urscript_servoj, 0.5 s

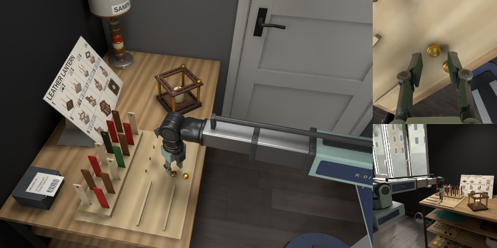R joints 8 84 122 122 0 -84 32, 745 -94 57, 0 0 -100, -64 -77 0, 38. Torso joints 626. Base. Camera 604 458 917, 12 -66 -74, -98 -19 1
servoj([0.1348, 1.4690, 0.122, 0.122, -0.0008, -1.4674, 0.5546])
rq_move(155)
set_torso([0.626])
set_base([0.000, 0.000, 0.0000])

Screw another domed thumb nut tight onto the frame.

servoj([0.1325, 1.4267, 0.124, 0.124, -0.0007, -1.4253, 0.5576])
set_base([0.000, 0.000, 0.0001])
